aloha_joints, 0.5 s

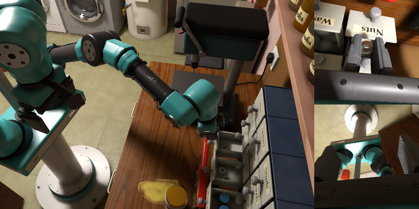R joints -31 13 81 -17 97 30, 498 -183 467, 0 0 -100, 0 -100 0, 94. L joints -21 59 48 -31 67 40, 847 70 197, 32 7 -95, -20 98 1, 18. Camera 843 -404 907, -24 57 -78, 92 38 -1
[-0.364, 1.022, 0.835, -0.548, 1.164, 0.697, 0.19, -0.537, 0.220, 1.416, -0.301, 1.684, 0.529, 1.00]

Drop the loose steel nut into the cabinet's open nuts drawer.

[-0.334, 1.071, 0.716, -0.549, 1.192, 0.635, 0.00, -0.537, 0.221, 1.415, -0.301, 1.685, 0.529, 1.00]
